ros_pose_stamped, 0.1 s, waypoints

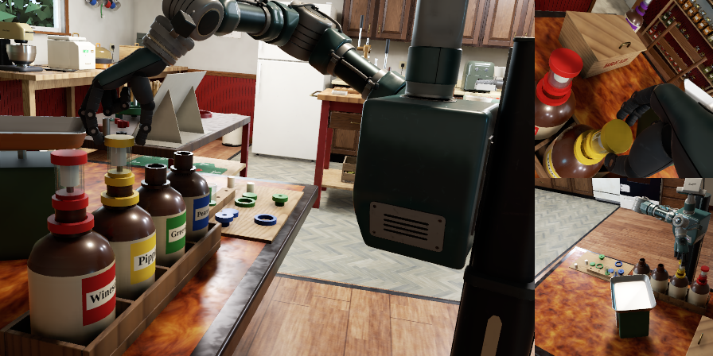R 454 228 1056, 0 2 -100, 74 68 1, 45, tips 15 17 125, 24 77 126, 7 76 125, -10 42 58, -22 41 52. Base. Camera -111 764 1202, 47 -84 -25, -86 -50 7
pose: {position: {x: 0.4539, y: 0.2275, z: 1.0560}, orientation: {x: -0.402, y: -0.916, z: -0.008, w: 0.004}}
gripper: {position: 0.0449}
thumb: {thumb_x: 0.0154, thumb_y: 0.0166, thumb_z: 0.1247}
index: {index_x: 0.0238, index_y: 0.0768, index_z: 0.1256}
middle: {middle_x: 0.0065, middle_y: 0.0762, middle_z: 0.1251}
ring: {ring_x: -0.0105, ring_y: 0.0421, ring_z: 0.0576}
little: {little_x: -0.0216, little_y: 0.0410, little_z: 0.0524}
base: {forward: 0.0000, left: 0.0000, turn_left: 0.000}

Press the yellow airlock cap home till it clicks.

pose: {position: {x: 0.4522, y: 0.2265, z: 1.0640}, orientation: {x: -0.402, y: -0.916, z: -0.008, w: 0.004}}
gripper: {position: 0.0468}
thumb: {thumb_x: 0.0155, thumb_y: 0.0150, thumb_z: 0.1247}
index: {index_x: 0.0238, index_y: 0.0782, index_z: 0.1256}
middle: {middle_x: 0.0065, middle_y: 0.0767, middle_z: 0.1251}
ring: {ring_x: -0.0105, ring_y: 0.0411, ring_z: 0.0621}
little: {little_x: -0.0216, little_y: 0.0410, little_z: 0.0554}
base: {forward: -0.0001, left: 0.0007, turn_left: 0.000}
